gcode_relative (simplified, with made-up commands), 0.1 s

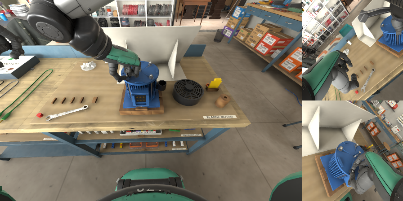R 433 68 177, 1 1 -100, 59 -81 0, 2, tips 16 34 106, 19 57 108, 7 45 62, -10 43 56, -22 42 51. L 376 327 275, 0 0 -100, -98 18 0, 11, tips 17 -28 107, 18 -66 108, 6 -43 74, -10 -40 66, -22 -39 59. Base. Head -2 43. Camera 145 -2 411, 63 -3 -78, -3 -100 1

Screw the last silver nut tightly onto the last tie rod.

T1 G91 G1 X0.0 Y-0.7 Z0.4 A-0.4 B0.0 C0.7 S2.7
T2 G91 G1 X0.0 Y0.0 Z0.0 A0.0 B0.0 C0.0 S11.4
